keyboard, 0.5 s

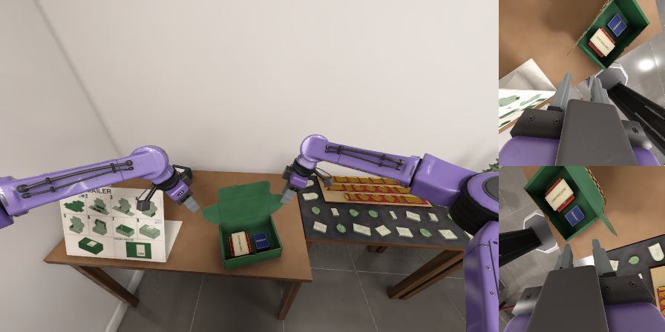R 130 494 438, -28 96 -1, 25 8 97, 37. L -192 474 384, 26 96 13, 69 -9 -72, 37. Base. Camera 765, 0 63 78, 100 0 0

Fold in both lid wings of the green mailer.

R> d13 r11 w61 i3 q19 j4 L> d6 f19 w30 i4 e20 l2
